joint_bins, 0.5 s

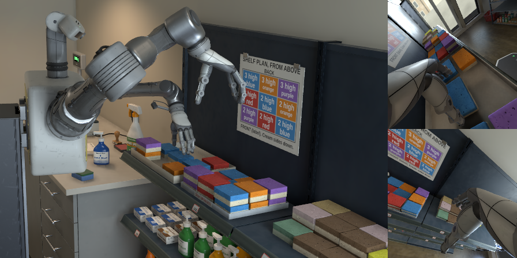R joints 143 102 -106 140 98 -77 64, 465 -313 417, 0 0 -100, 100 0 0, 104, tips 9 -10 133, 25 112 135, 7 113 135, -11 113 131. L joints 33 74 -28 105 108 -72 -52, 560 376 71, 0 0 -100, -16 99 0, 104, tips 8 12 132, 25 -114 134, 7 -115 134, -11 -115 130. Torso joints 919. Base. Camera -84 -1800 733, 30 92 -25, 95 -30 3

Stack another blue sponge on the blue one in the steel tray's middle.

128 128 128 128 128 128 128 255 128 128 128 128 128 128 128 128 128 128 128 128 124 123 119 123 123 136 120 255 128 124 130 128 132 129 128 129 128 128 132 129 128 128 128 128
